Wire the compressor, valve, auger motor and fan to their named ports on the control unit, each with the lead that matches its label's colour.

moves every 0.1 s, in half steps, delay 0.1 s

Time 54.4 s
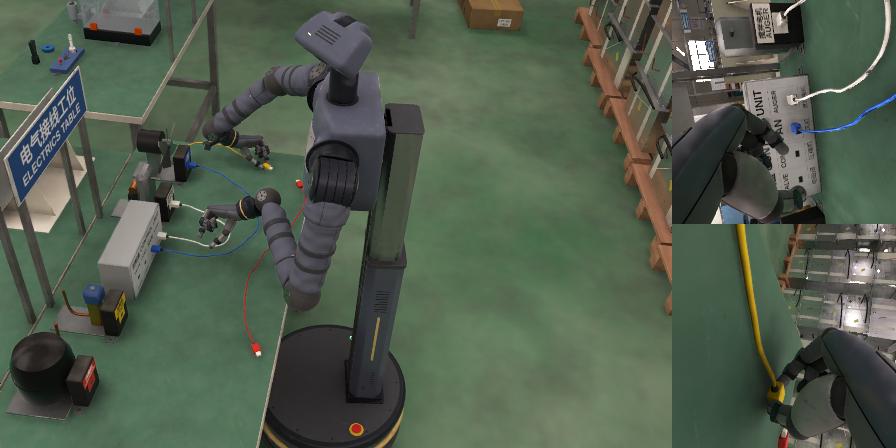C541 R461868746564564458555500584005t514532624i516561625m506543571r490540563l479540556e473780738 L429842617445564447570500428023t516479624i515427626m507456574r490460566l478461559e499824551

Rm500500497r500500497l500500498
R500498500
R500484496500498500500m500500497r500501497l500501498
R498464490500496500500
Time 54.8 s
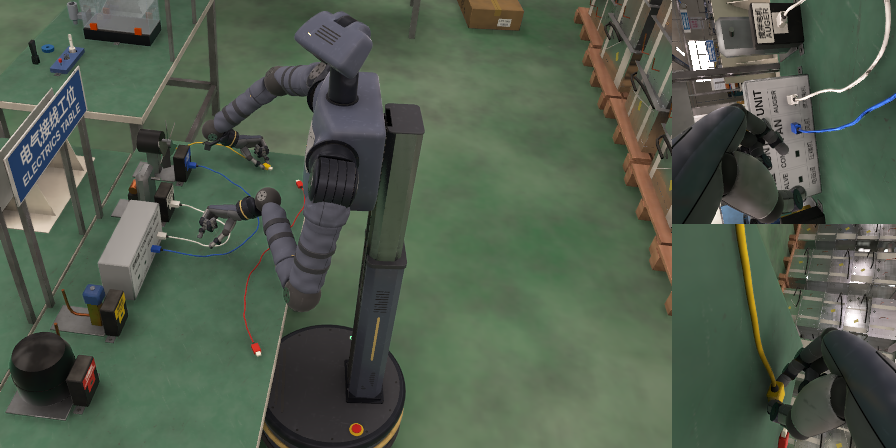C541 R461868746564564458555500584005t515532624i516561625m506544568r490540560l479540554e473780738 L429842617445564447570500428023t516479624i515427626m507456574r490460566l478461559e499824551

R496448478500492500500m500500497l500501498
R496440464500486500500m500500497r499501499l500501498
R492452446500478500500
R488472430500470500500e486488498
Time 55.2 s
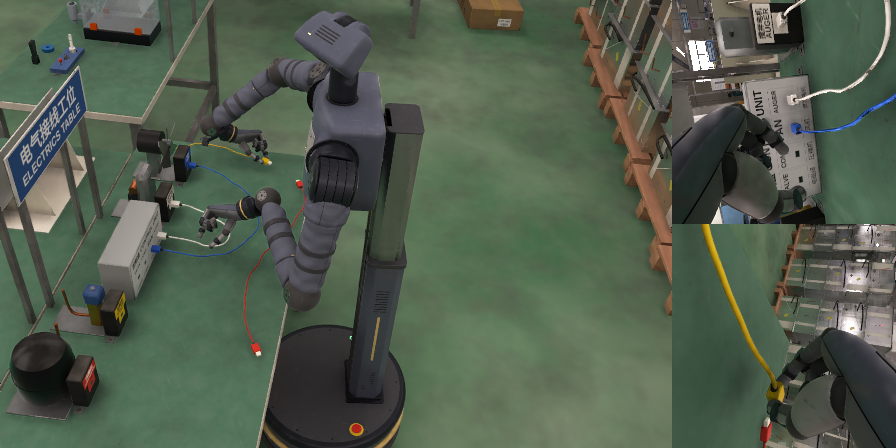C541 R460857740567565464547500588005t515532624i516561625m506544564r490541557l478541552e476773743 L430842617445564447570500428023t516479624i515427626m507456574r490460566l478461559e499824551

R486486422500468500500m500501499r500501499e468492486
R488490422500468498500e458492478
R490492426500470498500e454492474
R492494434498472500500e452490472
